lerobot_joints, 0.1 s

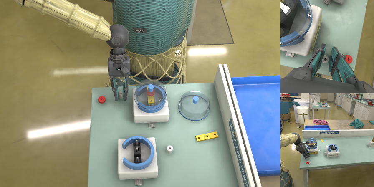R joints 129 32 63 135 85 62 88, 557 0 38, 39 11 -91, 26 -97 0, 19. Torso joints 438. Camera 1302 242 1065, -59 -13 -80, -21 98 0
{"j1.pos": 128.7, "j2.pos": 31.6, "j3.pos": 63.0, "j4.pos": 135.2, "j5.pos": 84.8, "j6.pos": 61.6, "j7.pos": 88.1, "grip.pos": 17, "t1.pos": 437.5}

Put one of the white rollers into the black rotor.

{"j1.pos": 129.6, "j2.pos": 31.8, "j3.pos": 63.5, "j4.pos": 134.8, "j5.pos": 86.4, "j6.pos": 61.8, "j7.pos": 87.0, "grip.pos": 1, "t1.pos": 437.6}
